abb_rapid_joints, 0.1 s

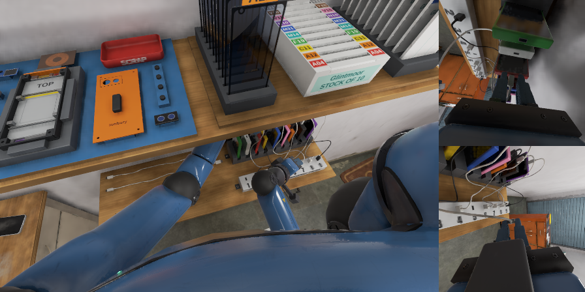R joints -6 -30 135 -57 -85 -15, 317 -379 194, 31 -81 -50, 8 -50 86, 15. L joints -43 42 61 22 -81 -46, 514 -294 187, 1 -50 -86, 100 1 0, 22. Torso joints 819. Base. Camera 95 -19 839, 50 -14 -86, -27 -96 0
T_ROB_R: MoveAbsJ [-5.8,-29.6,134.8,-57.0,-85.3,-14.9], vmax, fine, tool0;
T_ROB_R: g_MoveTo 14.9;
T_ROB_L: MoveAbsJ [-42.6,41.8,60.9,21.7,-81.5,-46.4], vmax, fine, tool0;
T_ROB_L: g_MoveTo 21.8;
Set_torso [818.6];
Set_base [0.0,0.0,0.0];

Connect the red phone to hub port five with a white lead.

T_ROB_R: MoveAbsJ [-5.8,-29.6,134.7,-56.9,-85.2,-14.9], vmax, fine, tool0;
T_ROB_R: g_MoveTo 0.0;
T_ROB_L: MoveAbsJ [-42.5,41.6,61.7,21.7,-82.1,-46.3], vmax, fine, tool0;
Set_base [0.0,-0.1,0.0];
